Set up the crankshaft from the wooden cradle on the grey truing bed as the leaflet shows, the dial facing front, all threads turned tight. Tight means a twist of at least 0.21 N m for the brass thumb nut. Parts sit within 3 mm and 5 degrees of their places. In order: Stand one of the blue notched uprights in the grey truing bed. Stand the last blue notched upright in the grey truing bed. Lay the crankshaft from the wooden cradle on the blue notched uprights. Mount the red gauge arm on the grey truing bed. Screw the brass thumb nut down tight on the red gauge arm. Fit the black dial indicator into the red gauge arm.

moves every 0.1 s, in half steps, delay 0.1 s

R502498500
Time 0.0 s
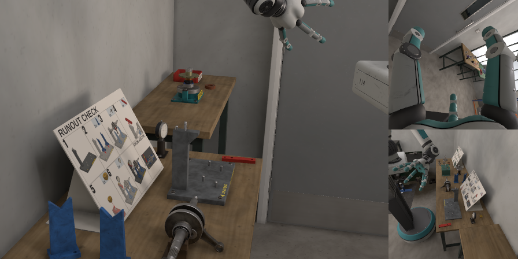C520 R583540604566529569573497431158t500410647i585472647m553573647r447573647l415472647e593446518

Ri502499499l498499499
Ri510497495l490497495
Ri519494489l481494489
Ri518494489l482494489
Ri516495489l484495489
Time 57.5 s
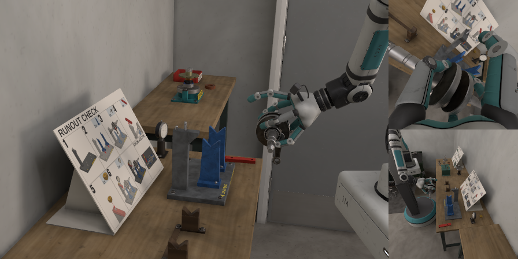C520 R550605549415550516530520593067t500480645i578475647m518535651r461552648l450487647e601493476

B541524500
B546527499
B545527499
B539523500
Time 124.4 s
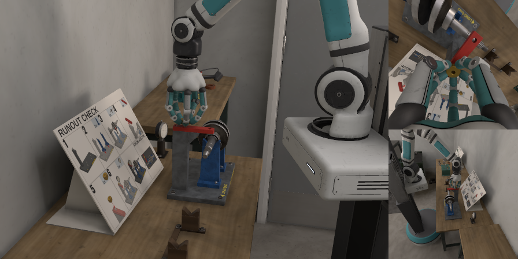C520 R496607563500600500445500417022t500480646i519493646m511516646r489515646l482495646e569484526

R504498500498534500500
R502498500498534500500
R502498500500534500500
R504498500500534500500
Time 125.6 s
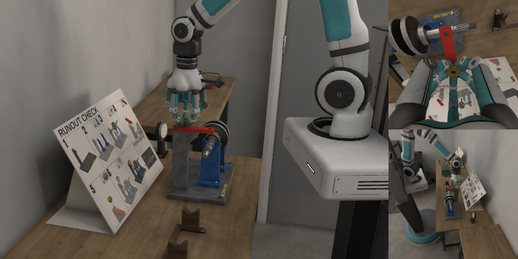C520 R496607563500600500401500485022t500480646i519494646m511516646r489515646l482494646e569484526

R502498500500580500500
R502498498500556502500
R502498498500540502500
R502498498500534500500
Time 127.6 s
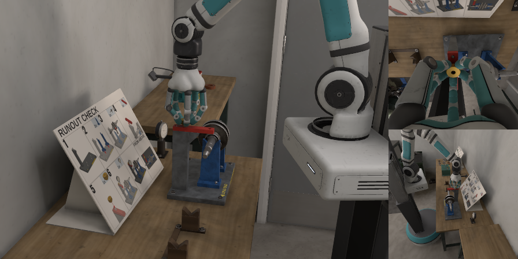C520 R496607563500600500598500518022t500480646i519494646m511516646r489515646l482495646e569484526

R500498500500580500500
R502498500500538500500
hold
hold
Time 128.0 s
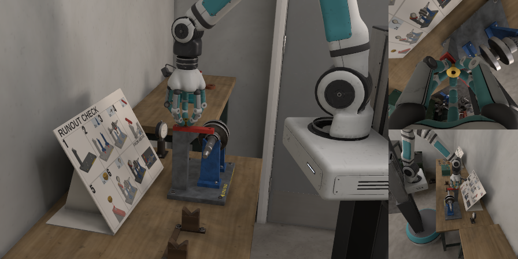C520 R496607563500600500596500472022t500480646i519494646m511516646r489515646l482495646e569484526

R502496500500490500500t500509495i488505493m495490494r506489494l514501493
R502496500500480500500t500503498i496502498m498496498r502496498l505500498
R502496502500460500500t500499500i500499500m501500500r500501500l499500500
R500496502500440500500i501500500m501500500
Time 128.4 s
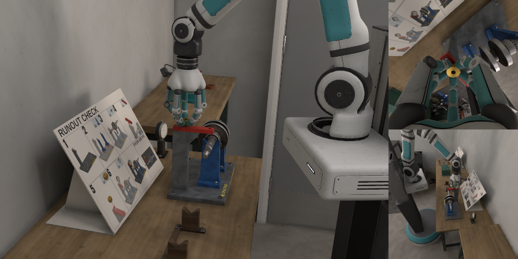C520 R496607563500600500599500483024t500479646i520494646m511517646r488515646l481494646e569484526

R500496500500420500500i501500500m501500500r500501500
R502498500500404502500t500499500i501500500m501500500l500500499
R502498500500398502500t500497499i502499499m501501499r500502499l498499499
R502498500500396500500t500498500m502502500l497499500
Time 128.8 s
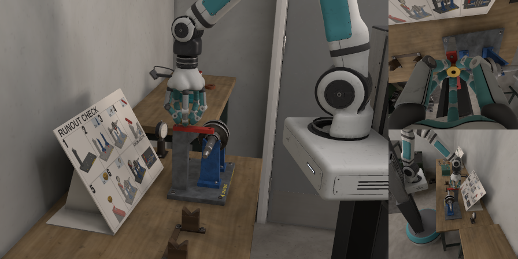C520 R496607563499600500589501546027t500478646i521493646m513518646r487517647l480494646e569484526

R502500500500396500500i501499500m501502499r499501499
R502500500500396500500m501500500l499500500
R502500502500396500500t500499500r499501500l499500500
R500498502500396500500i500500501m500500501r499502501
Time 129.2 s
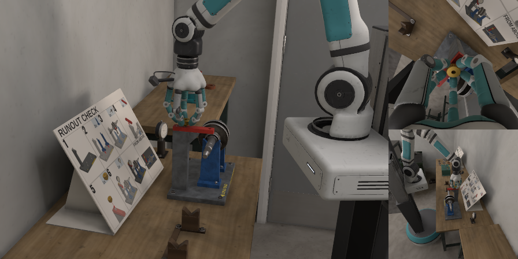C520 R496607563499600500539500592031t500476646i523492646m514519646r487518646l478493646e569484526

R500498500500396500500i501500501m500501501
R502500500500396500500
R502500500500396500500
R502498500500396500500r499500500
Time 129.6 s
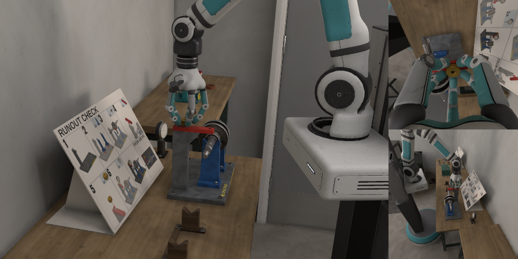C520 R496607563500600500452500588033t500475646i523492647m514520647r486520647l477493646e569484526

R502498500500396500500l499499501
R502498500500396500500
R502500500500396500500
R502500500500396500500
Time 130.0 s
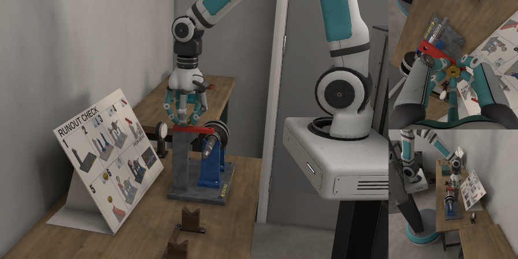C520 R496607563500600500407500537033t500475646i523492647m514520647r485520647l476492647e569484526

R502498502500396500500
R500498502500396500500
R500498500500396500500
R502500500500396500500
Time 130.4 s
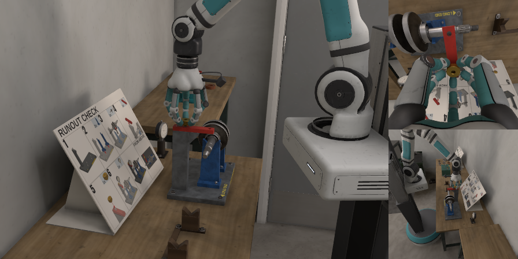C520 R496607563500600500413500451033t500475646i523492647m514520647r485520647l476492647e569484526

R502498500500396500500
R502498500500396500500
R502498500500396502500
R502500500500396502500
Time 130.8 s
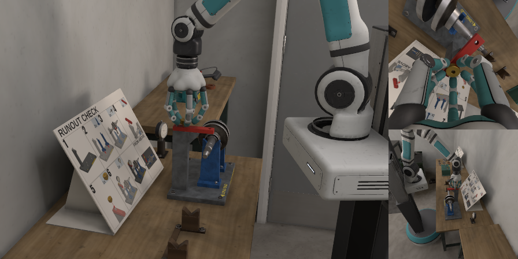C520 R496607563500600500465500406033t500475646i523492647m514520647r485520647l476492647e569484526

R502500500500396500500
R502498500500396500500
R500498502500396500500
R502498502500404500500
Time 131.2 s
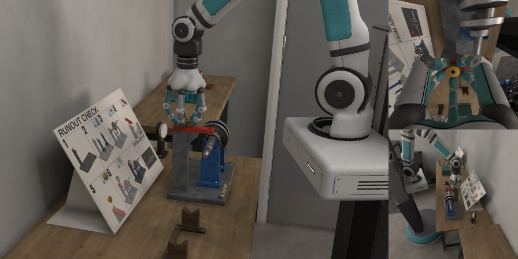C520 R496607563500600500551500414033t500475646i523492647m514520647r485520647l476492647e569484526

R502500500500440500500
hold
hold
R502498500500500500500
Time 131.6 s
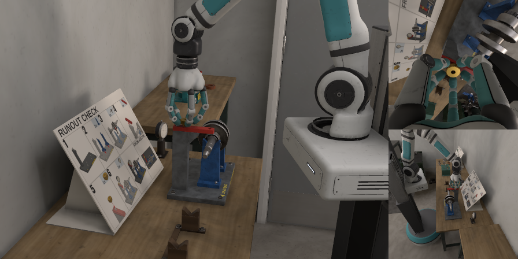C520 R496607563500600500579500438033t500475646i523492647m514520647r485520647l476492647e569484526

Rt500501501i498501500m499498500r501499500l502501500
R502498500500508502500t500504501i495502500m497496500r503496500l506502500
R502498500500520502500t500505500m497496500
R502498502500540500500t500506500i495502500m497495500r503496500l506502500
R500500500500560500500t500503499i497501498m499498499r502498499l503501498
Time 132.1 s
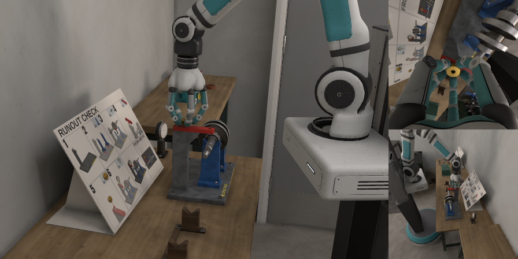C520 R496607563499600500571500430026t500479647i521493647m512517647r487517647l480494648e569484526

R502500500500580500500t500506497i491503495m495493496r505493496l509502495
R502500500500596500500t500510494i485505491m491488491r508488492l514504491
R502500500500604500500t500513493i483506490m489486490r509486490l517505490
R502498500500604500500i482506490m489486490r510486490l517505490
